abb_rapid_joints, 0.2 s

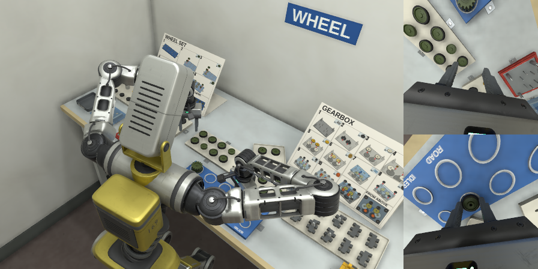R joints 110 61 -121 139 -94 74 -71, 288 -211 30, 0 0 -100, 54 84 0, 38. L joints 118 31 -115 102 111 -76 91, 434 116 122, 1 0 -100, -47 88 -1, 56. Torso joints 321. Base. Camera -424 -460 1045, 63 37 -68, 51 -86 0
T_ROB_R: MoveAbsJ [110.1,61.3,-121.1,139.3,-93.8,74.1,-71.3], vmax, fine, tool0;
T_ROB_R: g_MoveTo 38.3;
T_ROB_L: MoveAbsJ [117.7,31.0,-114.8,101.7,111.5,-76.2,91.1], vmax, fine, tool0;
T_ROB_L: g_MoveTo 56.4;
Set_torso [320.6];
Set_base [0.0,0.0,0.0];

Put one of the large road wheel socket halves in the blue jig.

T_ROB_R: MoveAbsJ [109.8,61.2,-121.3,139.3,-94.2,73.9,-71.2], vmax, fine, tool0;
T_ROB_R: g_MoveTo 49.3;
T_ROB_L: MoveAbsJ [117.7,30.9,-114.7,101.6,111.5,-76.3,91.0], vmax, fine, tool0;
Set_base [0.1,0.1,0.0];
